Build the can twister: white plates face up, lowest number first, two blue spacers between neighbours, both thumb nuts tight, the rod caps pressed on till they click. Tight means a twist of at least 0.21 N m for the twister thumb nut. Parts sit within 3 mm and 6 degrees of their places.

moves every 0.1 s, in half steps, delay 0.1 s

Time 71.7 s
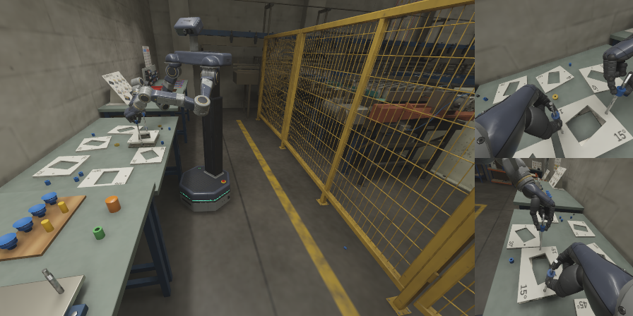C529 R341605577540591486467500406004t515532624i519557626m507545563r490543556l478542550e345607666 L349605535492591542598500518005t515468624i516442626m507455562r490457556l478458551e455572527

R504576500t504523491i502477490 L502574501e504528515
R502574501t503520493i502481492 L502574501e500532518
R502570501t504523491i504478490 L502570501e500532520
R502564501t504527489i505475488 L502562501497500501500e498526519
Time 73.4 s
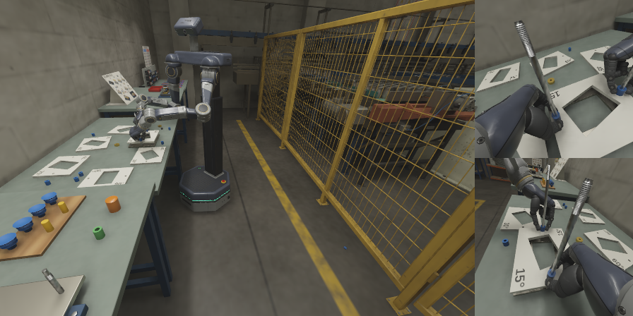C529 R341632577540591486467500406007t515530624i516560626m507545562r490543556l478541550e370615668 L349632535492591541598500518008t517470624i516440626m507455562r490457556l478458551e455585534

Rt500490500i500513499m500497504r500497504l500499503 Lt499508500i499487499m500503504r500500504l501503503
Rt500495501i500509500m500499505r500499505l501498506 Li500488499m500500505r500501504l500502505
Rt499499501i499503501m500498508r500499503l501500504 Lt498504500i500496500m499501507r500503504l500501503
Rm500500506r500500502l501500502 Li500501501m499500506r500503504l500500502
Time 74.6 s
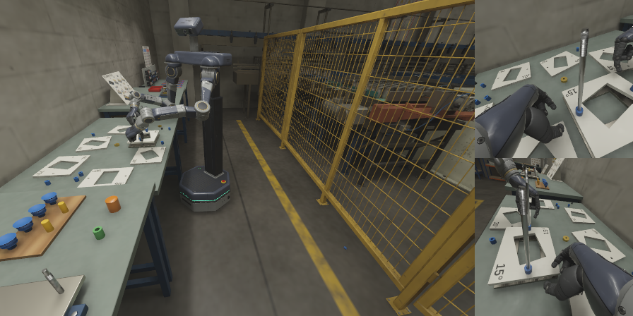C529 R326627582540591486467500406019t515523625i515571625m507544574r490541565l478540559e356611671 L352626519492591541598500518020t515477624i515429626m506457574r490460566l479461559e454580531

R475482511 L507480475
R491492505 L503492488
hold
L501498503
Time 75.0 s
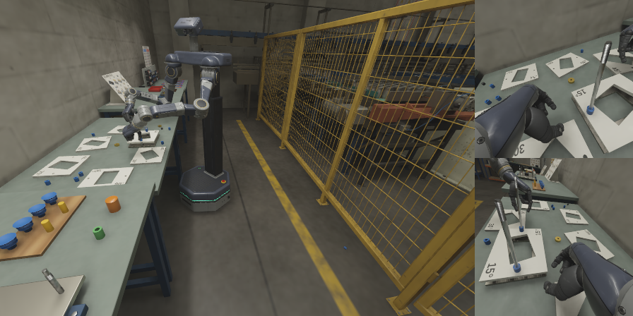C529 R320622584540591486467500406019t515523625i515571625m507544574r490540566l479539560e350609671 L353622513492591541598500518019t515477624i515429626m506457574r490460566l478461560e453577530

hold
L514500498500498500500
L535500487498494499500e531500499
L558502479495488497500e553502500
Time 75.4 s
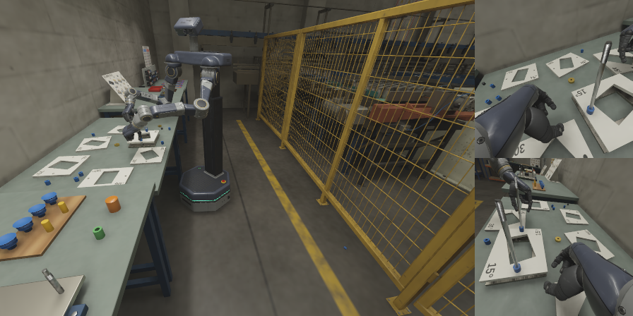C529 R320622584540591486467500406019t515523625i515571625m507544574r490540566l479539560e350609671 L353622513492591541598500518019t515477624i515429626m506457574r490460566l478461560e454577530

L577502472493486497500e568508505
L594502464493484497500e578512512
L605502459491480496500e584510519
L611504457492480494500e583508525
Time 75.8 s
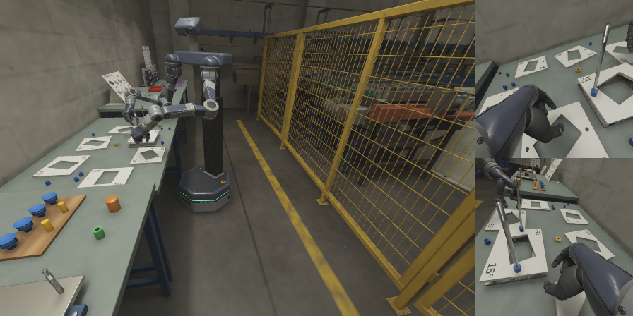C529 R320622584540591486467500406019t515523625i515571625m507544574r490540566l479539560e350609671 L367623507490593536596500527019t515477624i515429626m506457574r490460566l478461560e469579531

L612506458492480494500e577506529
L612504458490480493500e573504532
L611502457489480495500e565504535
L611504457491480496500e560504537
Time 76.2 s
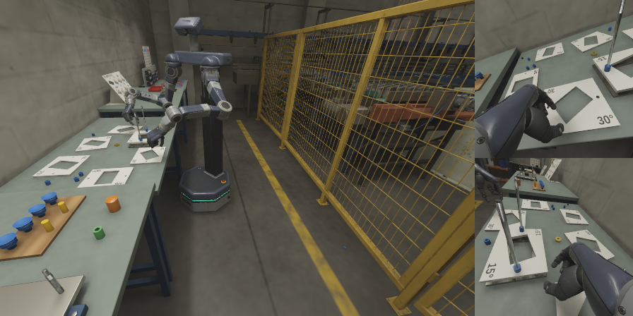C529 R320622584540591486467500406019t515523625i515571625m507544574r490540566l479539560e350609671 L395624495488596526590499544019t515477624i515429626m506457574r490460566l478461560e487581538

L612504458492480494500e554500536
L612504459492480494500e549500536
L612506459490480493500e544500538
L614506465490480493500e540502541
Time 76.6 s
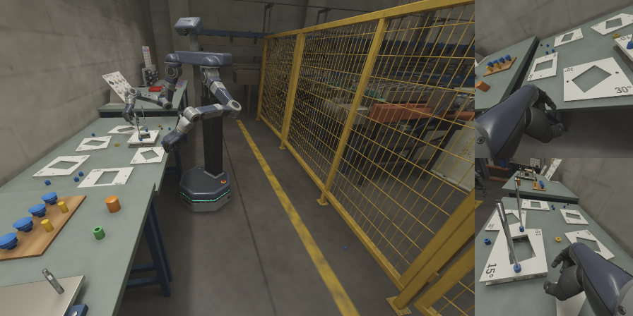C529 R320622584540591486467500406019t515523625i515571625m507544574r490540566l479539560e350609671 L419625485488598518581499558019t515477624i515429626m506457574r490460566l478461560e500582547

L616508470490478493500e538502542
L616510474492478494500e535502543
L615512481493480492500e530500540
L617514486493480490500e527502541
